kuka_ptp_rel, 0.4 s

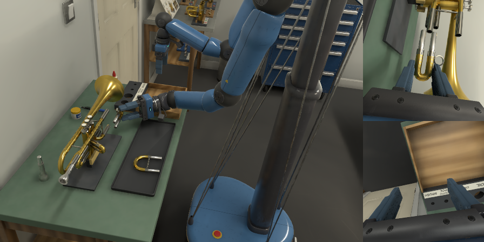R joints 2 10 103 0 -113 -2, 486 -226 142, 0 0 -100, 0 100 0, 94. L joints -36 9 57 -92 -73 20, 552 133 90, 79 60 -9, 11 0 99, 37. Torso joints 763. Base. Camera 155 1152 826, 12 -81 -57, -98 -20 7

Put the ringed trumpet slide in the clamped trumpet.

R: PTP_REL {A1 -0.02, A2 -0.09, A3 0.20, A4 -0.01, A5 -0.06, A6 0.02}
L: PTP_REL {A1 3.75, A2 6.88, A3 -12.84, A4 -9.15, A5 2.56, A6 11.34}
L: GRIP(0.4)
